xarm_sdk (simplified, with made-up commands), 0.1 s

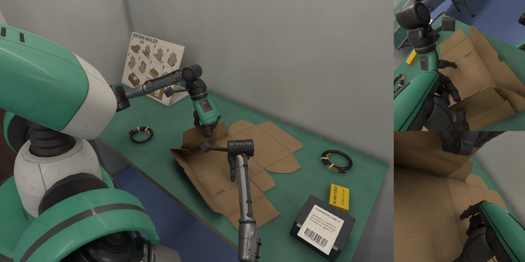R 538 -15 15, 2 1 -100, 70 72 2, 65, tips 17 -10 123, 16 95 126, 6 44 74, -10 40 66, -21 39 60. L 489 108 112, 0 18 -98, -1 98 18, 7, tips 16 -28 107, 19 -54 103, 6 -46 63, -9 -44 55, -22 -42 50. Base. Camera 116 -442 668, 42 65 -63, 82 -57 -5
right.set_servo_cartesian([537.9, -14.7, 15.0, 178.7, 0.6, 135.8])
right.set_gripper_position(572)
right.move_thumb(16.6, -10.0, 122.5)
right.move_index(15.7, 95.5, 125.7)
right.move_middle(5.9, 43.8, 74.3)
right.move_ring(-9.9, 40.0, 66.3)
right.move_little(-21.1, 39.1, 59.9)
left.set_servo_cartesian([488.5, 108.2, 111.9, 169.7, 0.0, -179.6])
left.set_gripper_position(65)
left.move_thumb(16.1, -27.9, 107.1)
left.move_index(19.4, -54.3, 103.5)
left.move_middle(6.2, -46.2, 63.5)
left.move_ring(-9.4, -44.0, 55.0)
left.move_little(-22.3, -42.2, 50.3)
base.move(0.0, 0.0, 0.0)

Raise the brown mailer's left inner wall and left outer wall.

right.set_servo_cartesian([535.7, -14.0, -0.2, 180.5, 0.3, 136.1])
right.set_gripper_position(560)
right.move_thumb(18.9, -8.2, 122.2)
right.move_index(18.5, 95.3, 126.0)
right.move_middle(5.9, 43.7, 74.2)
right.move_ring(-10.0, 40.3, 66.2)
right.move_little(-21.4, 39.2, 60.2)
left.set_servo_cartesian([490.0, 107.9, 109.9, 170.1, -0.4, -179.4])
left.set_gripper_position(0)
left.move_thumb(17.7, -32.1, 103.3)
left.move_index(19.2, -54.3, 103.4)
left.move_middle(6.2, -45.0, 63.3)
left.move_ring(-9.7, -44.0, 55.8)
left.move_little(-22.0, -41.7, 51.0)
